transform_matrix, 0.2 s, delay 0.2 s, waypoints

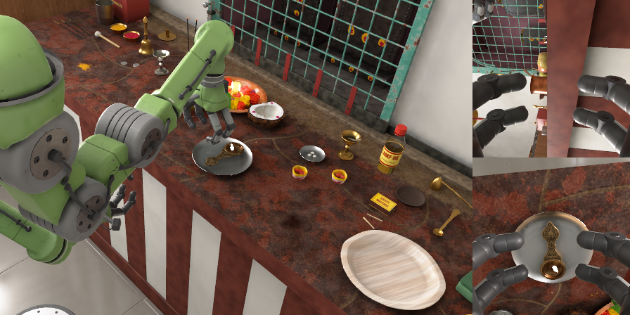R 582 -42 117, 0 1 -100, 6 100 1, 47, tips 18 -32 131, 18 31 130, -18 32 130, -18 -32 131. L 415 58 -14, 98 16 8, 8 1 -100, 45, tips 18 31 131, 18 -30 131, -18 -31 131, -18 30 131. Camera -97 -704 832, 60 49 -64, 69 -72 10
right matrix: -0.998 0.060 -0.004 0.582 0.060 0.998 0.007 -0.042 0.004 0.007 -1.000 0.117; gripper: 0.047; thumb: 0.018 -0.032 0.131; index: 0.018 0.031 0.130; middle: -0.018 0.032 0.130; ring: -0.018 -0.032 0.131
left matrix: 0.160 0.080 0.984 0.415 -0.987 0.009 0.160 0.058 0.004 -0.997 0.080 -0.014; gripper: 0.045; thumb: 0.018 0.031 0.131; index: 0.018 -0.030 0.131; middle: -0.018 -0.031 0.131; ring: -0.018 0.030 0.131

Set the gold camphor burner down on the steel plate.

right matrix: -0.998 0.059 -0.002 0.573 0.059 0.998 0.001 -0.042 0.002 0.001 -1.000 0.123; gripper: 0.046; middle: -0.018 0.032 0.131; ring: -0.018 -0.031 0.130
left matrix: 0.162 0.082 0.983 0.415 -0.987 0.008 0.161 0.057 0.005 -0.997 0.083 -0.014
